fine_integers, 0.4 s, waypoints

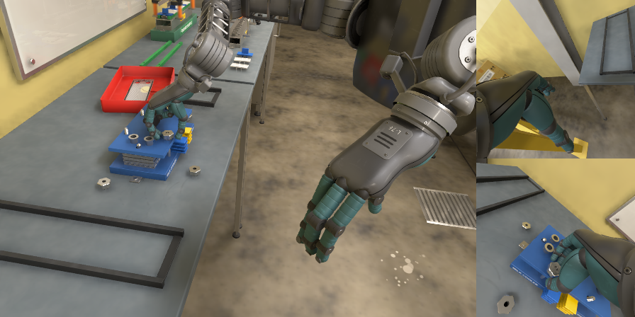R 515 -288 84, -1 0 -100, 81 -58 -1, 35, tips 15 21 124, 24 71 125, 6 71 125, -10 41 60. L 496 235 229, 0 0 -100, -100 0 0, 96, tips 15 12 123, 21 -106 124, 4 -106 125, -12 -107 122. Base. Camera 792 433 533, -46 -69 -56, -85 53 5
51514,-28761,8438,-27847,-14341,146,3496,1457,2131,12383,2374,7110,12485,616,7145,12475,-1039,4086,6016,49613,23498,22872,22206,-22208,-3,9600,1512,1200,12309,2107,-10567,12423,401,-10620,12530,-1250,-10690,12154,0,0,0

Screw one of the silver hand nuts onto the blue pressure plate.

51534,-28768,8517,-20002,-24022,-18,3450,1520,2155,12478,2355,7090,12577,614,7228,12469,-1037,3999,6548,49620,23482,22906,22212,-22210,0,9600,1512,1200,12309,2107,-10567,12423,401,-10620,12530,-1250,-10690,12154,-7,-2,0
